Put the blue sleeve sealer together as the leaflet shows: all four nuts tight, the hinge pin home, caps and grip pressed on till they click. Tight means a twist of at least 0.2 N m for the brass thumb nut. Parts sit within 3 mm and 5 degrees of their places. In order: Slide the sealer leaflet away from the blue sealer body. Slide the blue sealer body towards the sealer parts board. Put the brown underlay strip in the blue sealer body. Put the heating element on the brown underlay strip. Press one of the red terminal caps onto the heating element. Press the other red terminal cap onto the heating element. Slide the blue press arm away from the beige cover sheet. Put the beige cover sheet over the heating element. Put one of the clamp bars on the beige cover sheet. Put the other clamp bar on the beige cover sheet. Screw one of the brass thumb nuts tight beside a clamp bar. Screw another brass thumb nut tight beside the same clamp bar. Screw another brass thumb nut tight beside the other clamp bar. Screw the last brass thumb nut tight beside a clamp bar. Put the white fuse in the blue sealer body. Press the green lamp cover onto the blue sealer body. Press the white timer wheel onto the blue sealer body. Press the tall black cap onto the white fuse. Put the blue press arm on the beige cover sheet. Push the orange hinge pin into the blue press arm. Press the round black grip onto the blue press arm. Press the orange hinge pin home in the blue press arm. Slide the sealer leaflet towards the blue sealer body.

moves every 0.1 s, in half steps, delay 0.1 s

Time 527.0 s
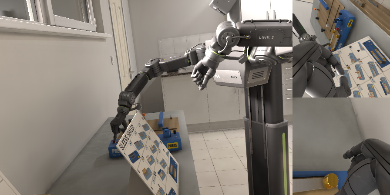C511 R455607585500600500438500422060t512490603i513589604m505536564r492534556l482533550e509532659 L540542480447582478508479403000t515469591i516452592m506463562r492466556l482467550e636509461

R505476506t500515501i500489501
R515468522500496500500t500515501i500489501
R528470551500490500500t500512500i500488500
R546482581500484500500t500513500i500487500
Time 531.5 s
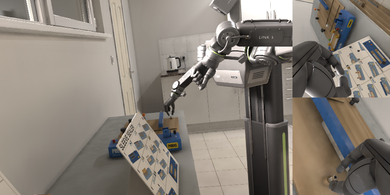C511 R528623724500600500410500457008t513524605i513553605m505537563r492534556l482533550e598534705 L540542481447582478508479403000t515469591i516452592m506463562r492466556l482467550e635509461

hold
hold
hold
hold
hold
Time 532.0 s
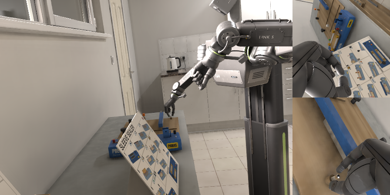C511 R528624723500600500410500457008t513524605i513553605m505537563r492534556l482533550e598535705 L540542481447582478508479403000t515469591i516452592m506463562r492466556l482467550e635509461

Rt500506500i500495500
R500500502
Rt500506500i500495500
Rt500506500i501495500
Rt500505500i501495500
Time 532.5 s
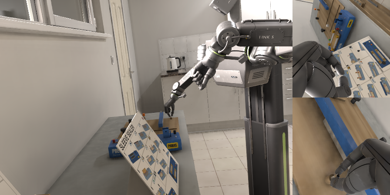C511 R528624724500600500410500457000t513530605i513549606m505537562r492534556l482533550e598535705 L540542481447582478508479403000t515469591i516452592m506463562r492466556l482467550e635509461

hold
Rt501505498i501495498m500500499r500500499
Rt501507497i501493497m500500497r500500497l501500498
Rt501508497i501493497
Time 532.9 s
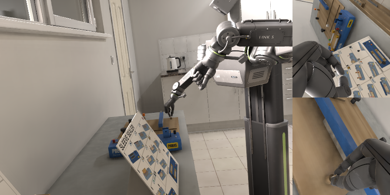C511 R528624724500600500410500457000t513532605i514547606m505537562r492534555l482533550e598535705 L540542481447582478508479403000t515469591i516452592m506463562r492466556l482467550e635509461

Rt501509498i501492498m500500497
Rm500500497r500500498l500500498
R502498500
hold
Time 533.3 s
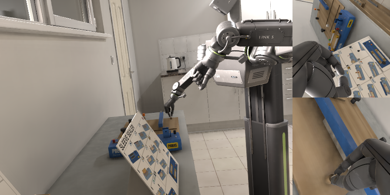C511 R528624724500600500410500457000t513533605i514547606m505537558r492534552l482533547e598535705 L540542481447582478508479403000t515469591i516452592m506463562r492466556l482467550e635509461

Ri501491497m500500498r500501498l500501498
hold
hold
hold
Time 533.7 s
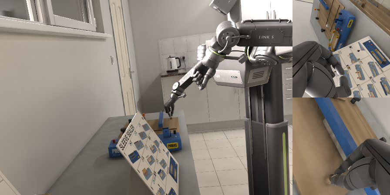C511 R528624724500600500410500457000t513532605i513547606m505537556r492534550l482534545e598535705 L540542481447582478508479403000t515469591i516452592m506463562r492466556l482467550e635509461

hold
R500500498
hold
hold
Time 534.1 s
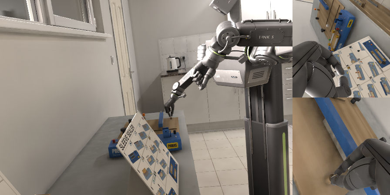C511 R528624724500600500410500457000t513532605i513547606m505537556r492534550l482534545e598535705 L540542481447582478508479403000t515469591i516452592m506463562r492466556l482467550e635509461

hold
R502490500
R502478500
R502460500
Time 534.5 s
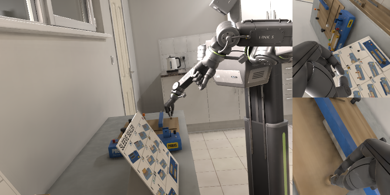C511 R528623723500600500409500457000t513532605i513547606m505537556r492534550l482534545e598535705 L540542481447582478508479403000t515469591i516452592m506463562r492466556l482467550e635509461

R500444500
R502422498
R499408494500498500500
R493400471500490500500e514424498 Le500500500
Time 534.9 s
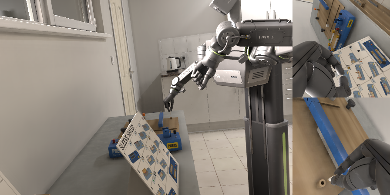C511 R528613723500600500409500458000t513532605i513547606m505537556r492534550l482534545e600529706 L540542481447582478508479403000t515469591i516452592m506463562r492466556l482467550e635509461

R485404443500478500500
R476424410498466500500
R469446389498458500500
R465464375498454500500
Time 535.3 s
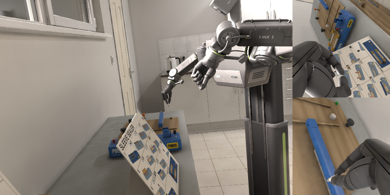C511 R525598713500600501416500446000t513532605i513547606m505537556r492534550l482534545e602516705 L541542481447582478508479403000t515469591i516452592m506463562r492466556l482467550e635509461

R465470373498452500500
R465472371498452500500
R465470371498452500500
R465470371498452500500e432484508
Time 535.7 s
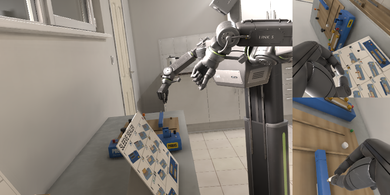C511 R519592691500600501434501425000t513532605i513547606m505537556r492534550l482534545e597512706 L540542481447582478508479403000t515469591i516452592m506463562r492466556l482467550e635509461

R465472371498452500500
R471476370498452500500
R479484372498452500500
R493496372498454500500
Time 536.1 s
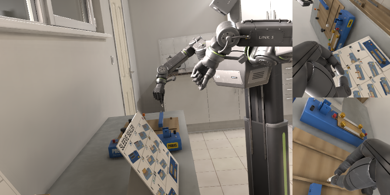C511 R513588669500600501459501409000t513532605i513547606m505537556r492534550l482534545e585509707 L540542481447582478508479403000t515469591i516452592m506463562r492466556l482467550e635509461

R507508372498454500500
R520518373498454500500
R526524372498452500500
R529526372500452500500
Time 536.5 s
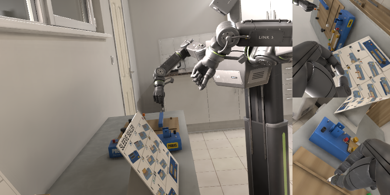C511 R514589647500600500485500401000t513532605i513547606m505537556r492534550l482534545e571511707 L540542481447582478508479403000t515469591i516452592m506463562r492466556l482467550e635509461

R529526372500454500500
R529526372498454500500
R530526374498454500500
R528526378498456500500
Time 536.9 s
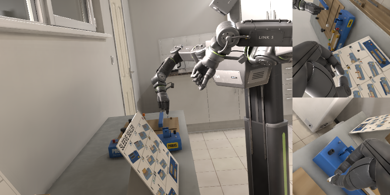C511 R519594624500600501514501401000t513532605i513547606m505537556r492534550l482534545e553518703 L540542481447582478508479403000t515469591i516452592m506463562r492466556l482467550e635509461

R525524388498460500500
R521524405498466500500e412548436
R517524424498472500500e431540444
R513528452500482502500e453528457
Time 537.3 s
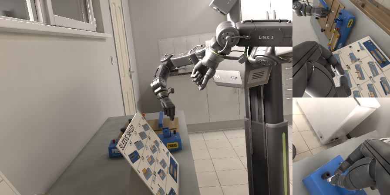C511 R523599605501600500537500407000t513532605i513547606m505537556r492534550l482534545e535529693 L540542480447582478508479403000t515469591i516452592m506463562r492466556l482467550e635509461

R507530477500490502500
R505522493
hold
Rt500508497r500501499
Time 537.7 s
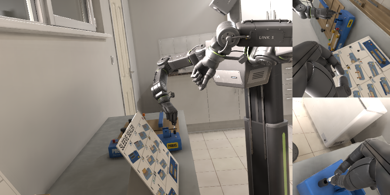C511 R524604601500600501543500410000t513532605i513547606m505537556r492534550l482534545e529533687 L540542480447582478508479403000t515469591i516452592m506463562r492466556l482467550e636509461

hold
hold
R500500502498500498500
R498504502497500494500t500509497i502490497
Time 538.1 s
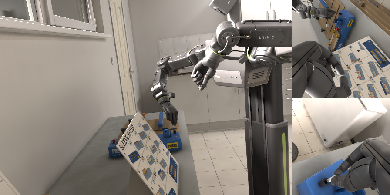C511 R524604601500600500543500410000t513532605i513547606m505537556r492535549l482534545e529533687 L540542480447582478508479403000t515469591i516452592m506463562r492466556l482467550e636509461

R498506502495500494500m500500499
R498508502
R500508502
R502506502
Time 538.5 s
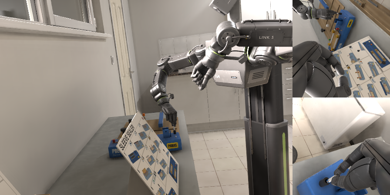C511 R523605601503600498543497410000t512532605i514546606m505537555r492535549l482534545e529534687 L540542480447582478508479403000t515469591i516452592m506463562r492466556l482467550e636509461

R504504500
R502504502
hold
R500504502
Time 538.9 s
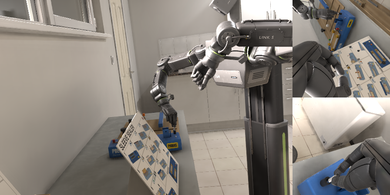C511 R523606601503600498543497410000t512532605i514546606m505537555r492535549l482534545e529534687 L540542480447582478508479403000t515469591i516452592m506463562r492466556l482467550e636509461

hold
R500502500t502509497
R502502500
hold
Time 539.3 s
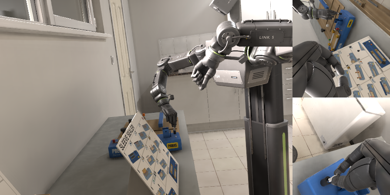C511 R523606601503600498543497410000t512533605i514547606m505537555r492535549l482534545e529534687 L541542480447582478508479403000t515469591i516452592m506463562r492466556l482467550e636509461

hold
hold
R500502502
hold
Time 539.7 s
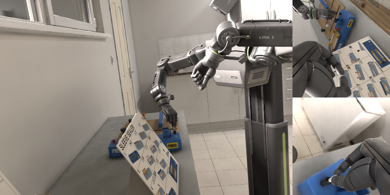C511 R523606601503600498543497410000t513533605i514547606m505537555r492535549l482534545e529534687 L540542480447582478508479403000t515469591i516452592m506463562r492466556l482467550e635509461

hold
R500496502500500498500
R500492504498500496500
R500490504495500494500
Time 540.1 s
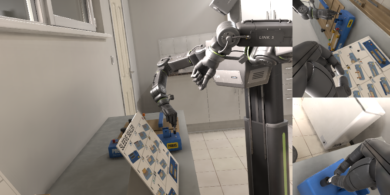C511 R523606601503600498543497410000t513533605i514547606m505537555r492535549l482534545e529534687 L540542480447582478508479403000t515469591i516452592m506463562r492466556l482467550e635509461

R500492504493500491500
Rt502508498
hold
hold
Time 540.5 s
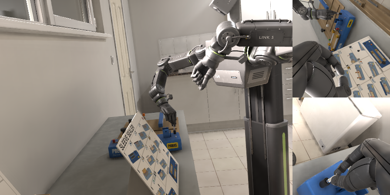C511 R523605601508600495542492410000t513532605i514546606m505537555r492535549l482534545e529534688 L540542481447582478508479403000t515469591i516452592m506463562r492466556l482467550e636509461

hold
R502500500498500502500
R504500500498500504500
R504502500498500504500
